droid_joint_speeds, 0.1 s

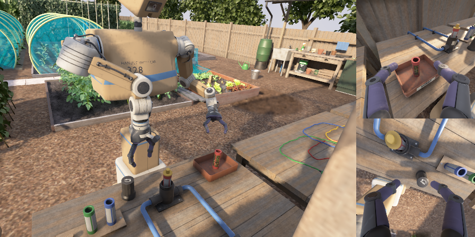R joints 97 18 -119 101 -62 1 -114, 370 -177 214, 1 0 -100, 26 -96 0, 67, tips 0 -42 146, 0 41 147. L joints -31 26 19 104 -45 10 105, 329 304 180, 77 -54 -34, -58 -81 -1, 80, tips 0 48 146, 0 -48 147. Torso joints 725. Base. Camera 973 -485 730, -70 56 -44, 60 80 6

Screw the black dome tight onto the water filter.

[-0.28, 0.37, -0.41, 0.37, 0.37, -0.55, -1.10, 0.47, 0.000, 0.000, 0.000, 0.000, 0.000, 0.000, 0.00, 0.00, 0.00, 0.00, 0.00, 0.00, 0.00, 0.36, 0.000, 0.000, 0.000, 0.000, 0.000, 0.000, 0.000, 0.000, 0.000, 0.00]
